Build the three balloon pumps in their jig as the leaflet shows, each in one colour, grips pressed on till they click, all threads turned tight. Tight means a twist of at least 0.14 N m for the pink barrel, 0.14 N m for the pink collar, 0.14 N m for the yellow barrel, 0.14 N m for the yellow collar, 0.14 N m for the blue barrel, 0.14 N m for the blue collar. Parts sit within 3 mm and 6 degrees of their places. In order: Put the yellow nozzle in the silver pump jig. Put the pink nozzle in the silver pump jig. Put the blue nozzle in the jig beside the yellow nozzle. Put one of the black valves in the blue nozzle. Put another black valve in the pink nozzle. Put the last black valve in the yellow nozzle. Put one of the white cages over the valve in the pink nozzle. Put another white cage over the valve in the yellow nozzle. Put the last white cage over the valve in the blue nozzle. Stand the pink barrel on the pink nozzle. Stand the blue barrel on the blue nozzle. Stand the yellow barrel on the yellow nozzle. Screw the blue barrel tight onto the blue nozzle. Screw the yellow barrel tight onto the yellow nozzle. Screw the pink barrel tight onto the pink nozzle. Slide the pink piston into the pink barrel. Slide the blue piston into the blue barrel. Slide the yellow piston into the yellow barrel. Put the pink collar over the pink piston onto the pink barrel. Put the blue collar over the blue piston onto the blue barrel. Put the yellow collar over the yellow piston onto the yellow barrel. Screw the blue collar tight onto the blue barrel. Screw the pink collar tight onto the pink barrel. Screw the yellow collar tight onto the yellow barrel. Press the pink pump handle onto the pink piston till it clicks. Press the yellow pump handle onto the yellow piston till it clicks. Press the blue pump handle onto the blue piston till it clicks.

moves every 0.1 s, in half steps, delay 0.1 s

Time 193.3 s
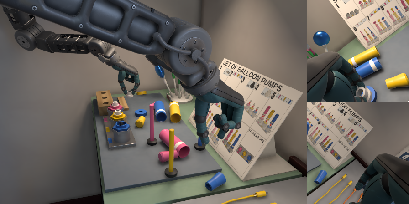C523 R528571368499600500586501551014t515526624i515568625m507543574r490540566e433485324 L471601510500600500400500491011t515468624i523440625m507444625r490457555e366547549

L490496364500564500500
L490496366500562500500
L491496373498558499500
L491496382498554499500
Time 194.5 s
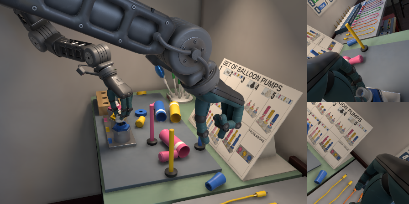C523 R528571368499600500586501551014t515526624i515568625m507543574r490540566e433485324 L468605466500600500419500558011t515468624i523440625m507444625r490457555e383548540

hold
L503508504501500498500
L505516504502498496500
L503520504
L502518501
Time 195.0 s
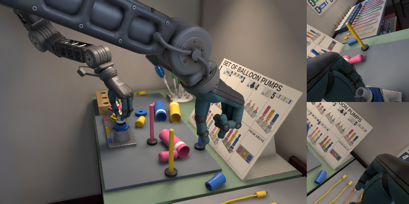C523 R528571368499600500586501551014t515526624i515568625m507543574r490540566e433485324 L469606467501600500419501558011t515468624i523440625m507444625r490457555e383548540

L502516501501500498500
L500512500
hold
L500502500
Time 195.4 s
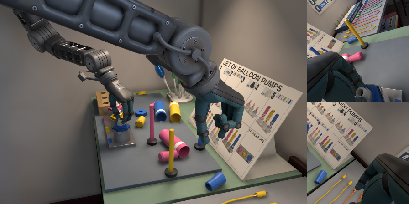C523 R528571368499600500586501551014t515526624i515568625m507543574r490540566e433485324 L469609467502600501418501558011t515468624i523440625m507444625r490457555e382548540

hold
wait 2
Lt501493498i500504499m499503499
Lt499500500i500501500m500501500
Lt500502500i500498500m500498500
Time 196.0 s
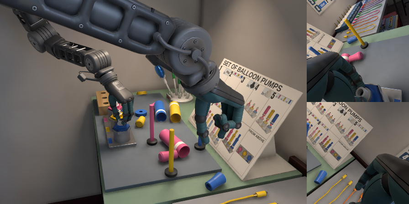C523 R528571368499600500586501551014t515526624i515568625m507543574r490540566e433485324 L469610467502600501418501558012t515469624i524440626m506444625r490457555e382548539

Lt500504500i499496500m501496500
Lt500508500i500490500m500486500r500501503
Li500492500r500502506
Lt500503500r500503507
